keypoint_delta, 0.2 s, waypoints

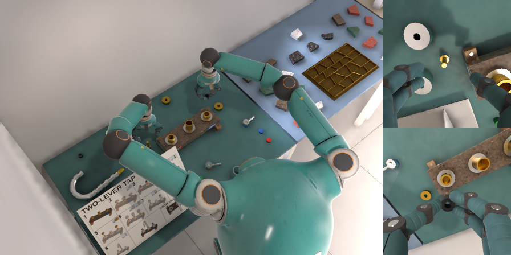R 76 1313 973, 0 100 0, -97 0 -25, 11, tips 0 -16 145, 12 12 146, -12 13 146. L -179 1433 850, 0 100 0, 97 0 25, 63, tips 0 40 145, 12 -39 147, -12 -40 147. Base. Camera 1545, 1 85 53, 100 -1 0

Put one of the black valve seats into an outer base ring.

R500560510490500497510500503t500509497i500495498m500492497 L500500500505501502496501499t500501500i500500500m500500500 B500500500
